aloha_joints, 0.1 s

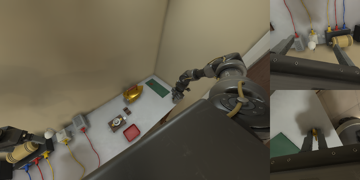R joints 68 71 -122 81 -38 0 24, 345 -610 15, 0 0 -100, -98 21 0, 14. L joints 116 50 -121 130 -72 6 151, 410 330 300, 0 0 -100, 26 97 0, 110. Torso joints 870. Base. Camera 115 -39 760, 54 -32 -78, -51 -86 0
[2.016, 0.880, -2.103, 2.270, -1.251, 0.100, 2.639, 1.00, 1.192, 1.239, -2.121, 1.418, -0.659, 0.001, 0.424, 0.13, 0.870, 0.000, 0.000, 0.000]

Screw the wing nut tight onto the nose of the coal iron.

[2.016, 0.880, -2.104, 2.270, -1.251, 0.099, 2.639, 1.00, 1.213, 1.257, -2.117, 1.440, -0.683, -0.007, 0.422, 0.00, 0.870, 0.000, 0.000, 0.000]
